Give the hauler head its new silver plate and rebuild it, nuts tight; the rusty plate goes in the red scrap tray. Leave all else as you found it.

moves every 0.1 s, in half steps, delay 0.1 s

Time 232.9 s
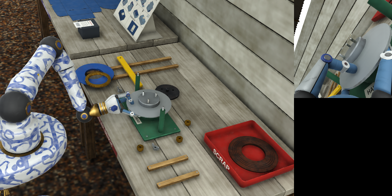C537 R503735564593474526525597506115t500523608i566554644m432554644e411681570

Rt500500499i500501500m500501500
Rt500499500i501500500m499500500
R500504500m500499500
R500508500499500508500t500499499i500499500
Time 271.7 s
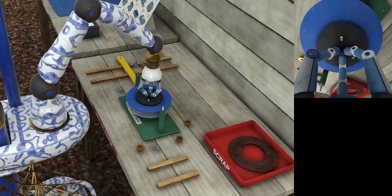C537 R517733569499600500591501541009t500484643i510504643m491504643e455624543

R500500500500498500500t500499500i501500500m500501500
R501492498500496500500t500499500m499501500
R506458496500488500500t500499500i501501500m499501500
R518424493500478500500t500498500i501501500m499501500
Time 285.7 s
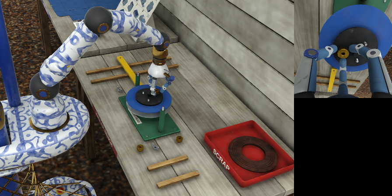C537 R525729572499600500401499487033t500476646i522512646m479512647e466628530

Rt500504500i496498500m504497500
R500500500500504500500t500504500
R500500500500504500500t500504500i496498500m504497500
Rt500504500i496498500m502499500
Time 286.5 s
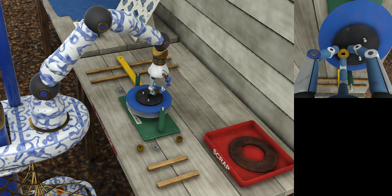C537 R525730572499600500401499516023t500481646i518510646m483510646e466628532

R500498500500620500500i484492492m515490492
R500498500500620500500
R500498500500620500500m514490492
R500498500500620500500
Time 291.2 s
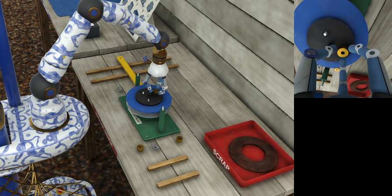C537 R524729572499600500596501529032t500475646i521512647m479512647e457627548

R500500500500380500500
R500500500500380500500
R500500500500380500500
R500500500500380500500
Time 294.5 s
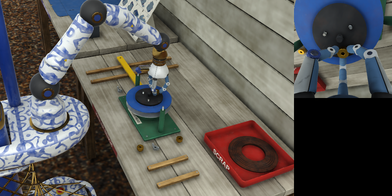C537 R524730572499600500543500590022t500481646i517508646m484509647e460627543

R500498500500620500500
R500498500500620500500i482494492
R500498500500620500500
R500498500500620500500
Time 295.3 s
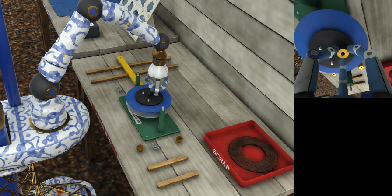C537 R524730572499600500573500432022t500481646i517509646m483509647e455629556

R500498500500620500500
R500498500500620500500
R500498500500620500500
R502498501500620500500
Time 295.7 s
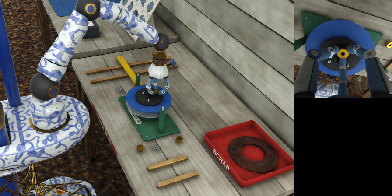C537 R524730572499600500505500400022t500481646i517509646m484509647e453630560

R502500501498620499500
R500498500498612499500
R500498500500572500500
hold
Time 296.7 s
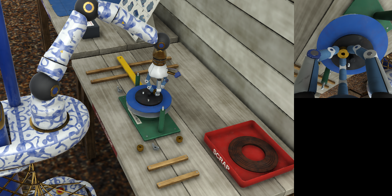C537 R524730572499600500420499440022t500481646i517510647m483509647e451634568

R500496500500488500500t500499500i501501500m499501500
R500492500500448500500t500498500i501501500m499501500
R500488500500406500500t500498500i501501500m499501500
R501492498500384500500t500497500i502501500m498501500
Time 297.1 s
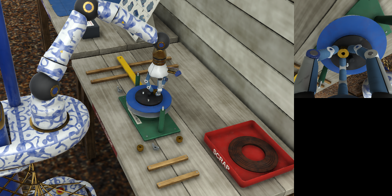C537 R524730572500600500431500427027t500479646i519511647m481510647e451633566

R500496500500382500500t500499500i503501500
R500500500500380500500t500499500m498501499
R500500500500380500500t500499500
R500500500499380502500
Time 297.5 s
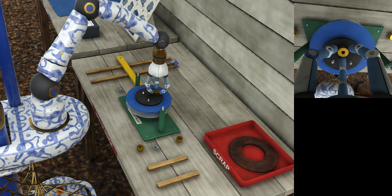C537 R524728572500600500510500401031t500477646i521512647m479511647e453630559

R500498500500380500500t500499500e510494478
R501498498500380500500
R500500500500380500500
R500500500500378500500
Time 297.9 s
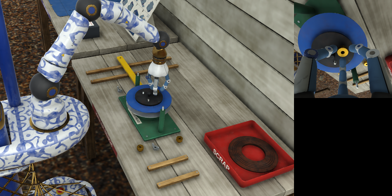C537 R524728572500600500589500454033t500476646i522512647m478512646e455628552

R500500500499380502500
R498500499499380502500
R500500500500380500500
R500498500500380500500
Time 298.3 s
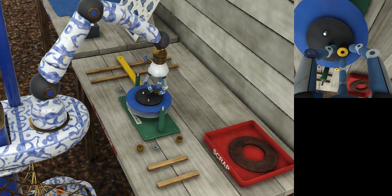C537 R524729572500600499596501529033t500476646i522512647m478512646e457627548

R500498500500380500500
R500500500500380500500
R500500500499380502500
R500500500499380502500
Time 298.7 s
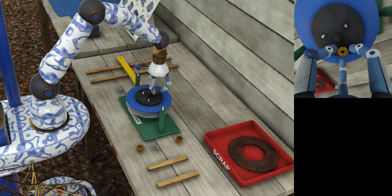C537 R524728572500600500538500592033t500476646i522512647m478512646e459626543

R500500500500380500500
R498500499500380500500
R500500500500380500500
R500500500500378500500
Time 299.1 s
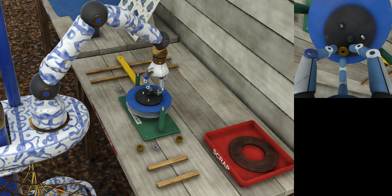C537 R524728572500600500453500588033t500476646i522512647m478512646e462627538

R500500500500380500500e511502481
R498506499500380500500
R500512500500388500500
R501508498500430500500
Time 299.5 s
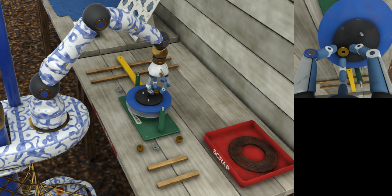C537 R524729572500600500402500520033t500476646i522512647m478512646e465627533

R500502500500472500500
hold
hold
R500500500500504500500t500502500i496498499m502499500
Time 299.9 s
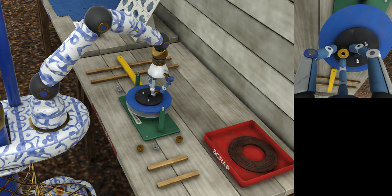C537 R524730572500600500401500487033t500476646i522512647m478512646e466628531

Rt500504500i494497499m504498500
R500500500500504500500t500504500m504498500
Rt500504500i499500500m504498500
R500498500500504500500t500504500m504498500
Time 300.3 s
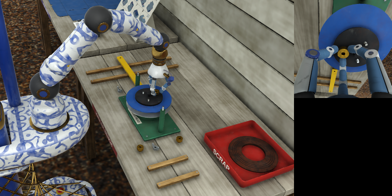C537 R524730572500600500401500490026t500479646i518511647m482510647e466628531

R500500500500512500500t500502499i496498498m503499498
R500500500500548500500t500506497i489494495m508495495
R500500500500586500500t500508496i486492494m511493494
R500498500500606500500t500509496i487493494m512492494
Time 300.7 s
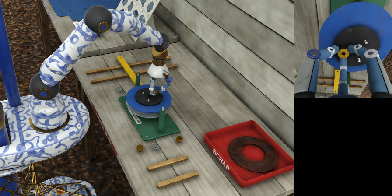C537 R524730572500600499400500505024t500480646i518510646m483510646e466628532

R500498500500612500500t500510496i486492493m512492494
R500498500500612500500t500511495i484492492m514491493
R500500500500612500500t500510495i485495493m512490493
R500500500501612498500t500508497i487497495m509491495
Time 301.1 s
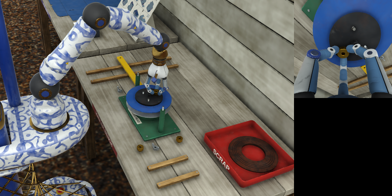C537 R524730572499600499434500575022t500481646i518508646m484511646e463627537

R500498500501612498500t500509496i486496494m510490494
R500498500500612500500t500510495i484495492m512490493
R502498501500610500500t500512495i483494492m514489492
R502498501500612500500
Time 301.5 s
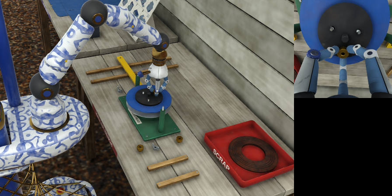C537 R524730572500600500510500600022t500481646i517509646m484510646e461627541

R500498500500612500500e487502529
R500498500500610500500t500512494
R500498500500612500500
R500498500500612500500
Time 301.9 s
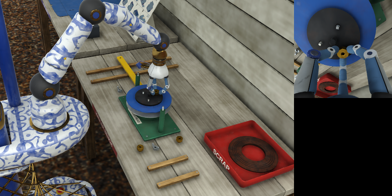C537 R524730572499600500579501562022t500481646i516509646m483510646e459627547

R502498501501612498500
R501498498501610498500
R500498500500612500500
R500498500500612500500
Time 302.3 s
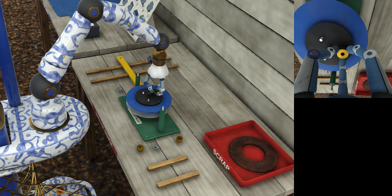C537 R524730572500600500597500474022t500481646i516509646m483509646e456628553

R500498500500612500500
R500498500500612500500
R500498500500612500500
R500498500500610500500
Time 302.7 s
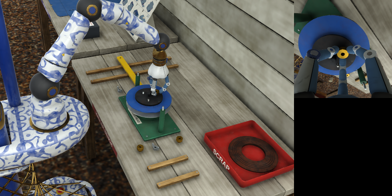C537 R524731572499600500556500417022t500481646i516509646m483509646e455629557

R500498500500610500500m515489491e487512534
R500498500498612499500
R500498500498612499500t500510496i487496494m511489493
R500500500501612498500t500511495i484495492m512487492
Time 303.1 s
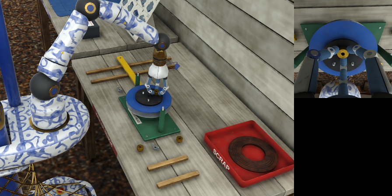C537 R524730572499600499468499405022t500481646i516509646m483510646e452633565

R500498500501604498500i484494492m514487491
R499498502500566500500i485493492m515488491
R499498502500526500500
hold
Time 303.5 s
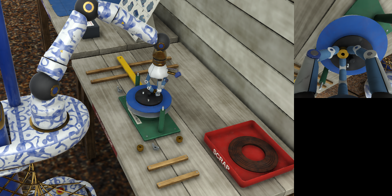C537 R524731572499600500421499439022t500481646i516510646m482509646e451635568

hold
R499498502500496500500t500509496i488495494m512491493
Rt500503499i496498498m504497498
R499498502500496500500t500499500i501500500m499500500
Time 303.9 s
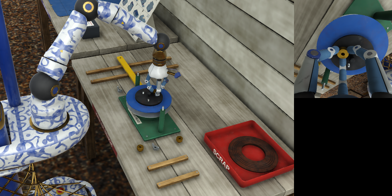C537 R524731572500600500420500440022t500481646i516510646m482510646e451635569

R500496500500486500500t500499500i501500500m499500500
R500492500500446500500t500498500i501501500m498500500
R500488500500406500500t500498500i501501500m498501500
R500490500500384500500t500498500
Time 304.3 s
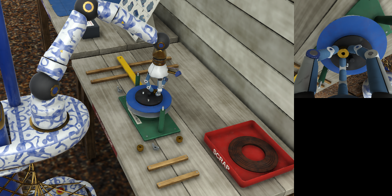C537 R524730572500600500431500427027t500479646i518511647m481510647e451634567

R500494500500378500500i501500500
R500498500500380500500t500499500i502501500m499501500
R500500500500380500500t500498501
R501500498500380500500i502500500
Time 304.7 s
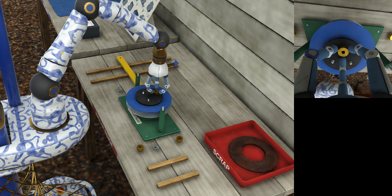C537 R524728572499600500510500401030t500477646i519512647m479511647e453630560

R501498498500380500500t500499500
R500498500500380500500
R500500500500380500500
R500500500500380500500
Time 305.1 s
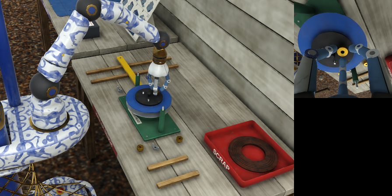C537 R525728572500600500583500445033t500476646i521512647m479512647e455628554

R498500499500380500500e508498482
R498500499499380502500
R500500500499380502500
R501500498500380500500
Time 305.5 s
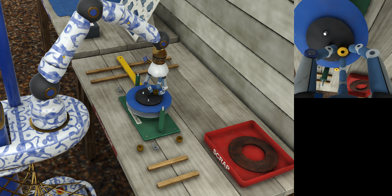C537 R524729572500600500596500529033t500476646i521512647m479512647e457627549

R500500500500378500500
R500498500500380500500
R500498500500380500500
R500500500500380500500
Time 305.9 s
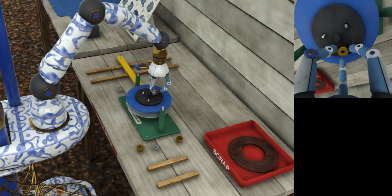C537 R524729572500600500538500592033t500476646i521512647m479512647e459627544

R500500500500380500500
R500500500500380500500
R500500500500380500500
R500500500500380500500
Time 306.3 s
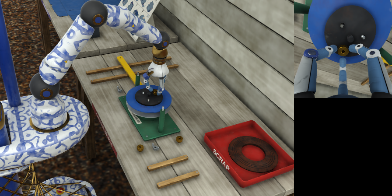C537 R524728572500600500453500588033t500476646i521512647m479512647e462627538

R500500500500380500500
R498506499500380500500
R498512499500388500500
R500510500500428500500
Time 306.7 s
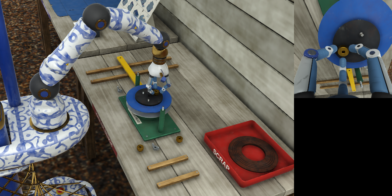C537 R524729572500600500402500520033t500476646i521512647m479512647e464627533

hold
R500500500500496500500
hold
R501500498t500502500i497498500m503499500
R501500498500502500500t500504500i495497500m505498500
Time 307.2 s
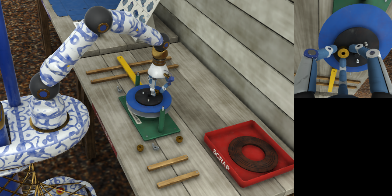C537 R524730572500600500401500488033t500476646i521512647m479512647e466628531

R500500500500504500500t500504500i495497500
R500500500500504500500t500504500i495497500m505497500
R500500500500504500500t500504500i499500499m500500499
Rt500502499i494497497m504497498
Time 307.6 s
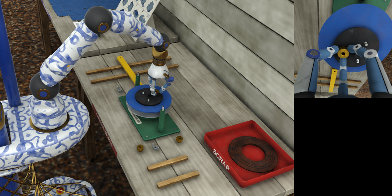C537 R524730572500600500401500490025t500480647i518510648m482511647e466628531

R500500500500510500500t500507497i488494494m511493495
R500500500500548500500t500511494i482490490m517490491
R500500500500588500500t500512494i482490490
R500498500500608500500t500510495i484492492m515491492
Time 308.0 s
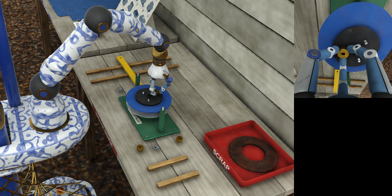C537 R524730572499600500400499505022t500481646i517509647m483510646e466628532

R500498500500612500500t500511495i482492491m516491491e484494530
R500498500500612500500
R499500502500612500500t500510495i482497492m513489492
R499500502500612500500t500511495i479499491m514487491
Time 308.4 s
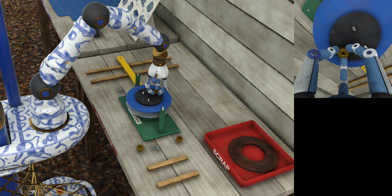C537 R525730572499600500434500575022t500481646i519504646m485512646e463627538

R500500500498612499500m514487491
R502500501498612499500
R502498501501612498500
R502498501501610498500
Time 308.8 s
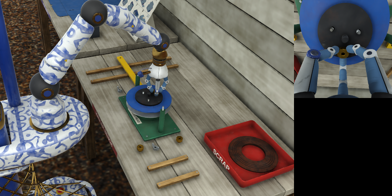C537 R524731572499600499510501600022t500481646i517508646m483510646e461627543

R502500501500612500500
R502500501500612500500
R502498501500612500500
R503498499500612500500
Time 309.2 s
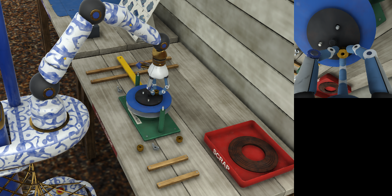C537 R524731572499600500579501561022t500481646i517508646m483509646e459627547

R503500499500610500500i482496492m517490491
R501498498499610497500
R501498498499612497500
R501498498500612500500t500510496i483498493m515490492e486508531
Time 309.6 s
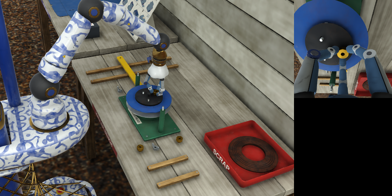C537 R524731572500600500597500475022t500481646i517508646m483510647e456628553

R501498498500612500500t500509496i484500494m513490493
R501500498500612500500t500508496i484502494m511488493
R500500500500612500500t500508497i485502495m509487494
R500498500500612500500t500510496i484500494m508484493
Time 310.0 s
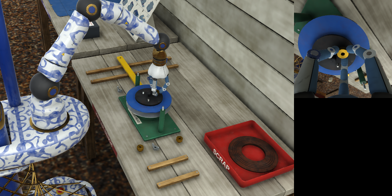C537 R525731572499600500556500417022t500480646i517508646m486514646e454630558

R497498501500612500500t500512494i487495493m508481492
R499500502500614500500t500514493i489491493m509481491
R498500504500612500500t500515493i491490494m508480491
R498500505500612500500t500514494i491491495m507479492
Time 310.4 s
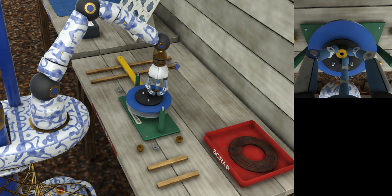C537 R525731571499600500478500402021t500479646i511512645m488514646e452632564

R498500505500604500500t500515493i491494495m506477491
R499500506500568500500
Rt500515493i488499495
hold
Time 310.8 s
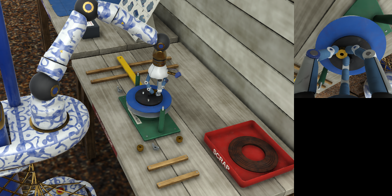C537 R524730571499600500420500440021t500480646i515507646m488515645e450635569

R500500504500500500500i486499494m507477491
R500500500
hold
hold
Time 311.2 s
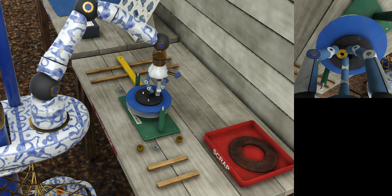C537 R524730571500600500420500440021t500480646i514508646m488515646e450635569

hold
R500500500
hold
Ri489496495
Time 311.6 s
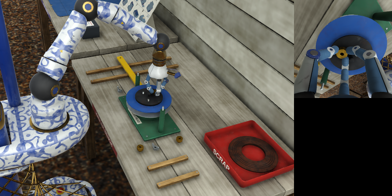C537 R524730571500600500420500440021t500480646i513509645m487514646e450635569

hold
Rt500513494i490496496m508480492
R501500503t500507497i495498498m506493497
R500500504500498500500t500500499i500501500m500500501
R499500506500496500500t500499500i501501500m499500500
